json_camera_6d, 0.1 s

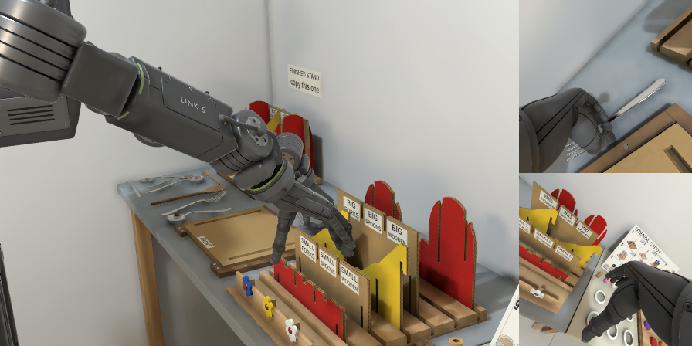R 70 111 985, 6 95 31, 96 -14 26, 81, tips 13 -10 103, 18 89 104, 3 90 105, -11 90 102, -24 88 86. L 130 130 1595, -12 97 21, -89 -2 -45, 0, tips 15 -32 90, 16 -45 91, 5 -37 55, -8 -33 49, -18 -33 44. Base. Camera 612, -6 -95 -31
{"right": {"position": [0.070, 0.111, 0.985], "rotation": [-0.287, -0.281, 0.916, 0.956, -0.141, 0.256], "gripper": 0.081, "thumb": [0.013, -0.010, 0.103], "index": [0.018, 0.089, 0.104], "middle": [0.003, 0.090, 0.105], "ring": [-0.011, 0.090, 0.102], "little": [-0.024, 0.088, 0.086]}, "left": {"position": [0.130, 0.130, 1.595], "rotation": [0.434, 0.247, -0.866, -0.892, -0.015, -0.451], "gripper": 0.000, "thumb": [0.015, -0.032, 0.090], "index": [0.016, -0.045, 0.091], "middle": [0.005, -0.037, 0.055], "ring": [-0.008, -0.033, 0.049], "little": [-0.018, -0.033, 0.044]}, "base": [0.000, 0.000, 0.000]}

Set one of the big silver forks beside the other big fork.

{"right": {"position": [0.070, 0.110, 0.985], "rotation": [-0.287, -0.280, 0.916, 0.956, -0.143, 0.256], "gripper": 0.081, "thumb": [0.013, -0.010, 0.103], "index": [0.018, 0.089, 0.104], "middle": [0.003, 0.090, 0.105], "ring": [-0.011, 0.090, 0.102], "little": [-0.024, 0.088, 0.086]}, "left": {"position": [0.128, 0.112, 1.589], "rotation": [0.434, 0.247, -0.866, -0.892, -0.015, -0.452], "gripper": 0.000, "thumb": [0.016, -0.039, 0.086], "index": [0.017, -0.040, 0.088], "middle": [0.005, -0.038, 0.053], "ring": [-0.008, -0.034, 0.048], "little": [-0.018, -0.034, 0.043]}, "base": [0.000, 0.000, 0.000]}
